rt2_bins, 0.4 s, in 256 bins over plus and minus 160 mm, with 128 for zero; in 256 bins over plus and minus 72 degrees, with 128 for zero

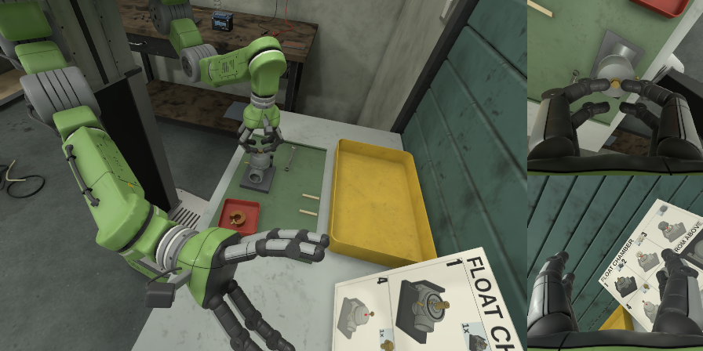R 671 -357 293, 99 -1 11, 9 -59 -80, 126, tips 18 -74 147, 18 74 147, -18 74 147, -18 -74 147. L 433 49 118, 0 0 -100, -81 -59 0, 13, tips 18 14 131, 18 -14 131, -18 -15 130, -18 14 130. Base. Camera 657 -460 591, -26 64 -72, 90 43 7

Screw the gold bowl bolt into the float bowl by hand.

0 128 128 128 128 128 128 0 128 128 128 128 128 128 128 128 128 128 128 128 129 129 128 128 128 118 236 128 129 128 128 127 128 128 133 128 128 124 128 128 128 128
